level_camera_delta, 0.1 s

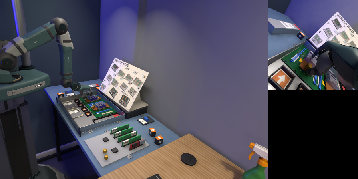R -301 650 1270, 22 95 21, 68 -31 66, 30, tips 7 14 124, 15 74 125, 6 43 74. Base. Camera 1548, 4 40 92, 100 -9 0

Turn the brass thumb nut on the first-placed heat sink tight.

R506496516500499500495t510506501i500500500m500500500 B500500500
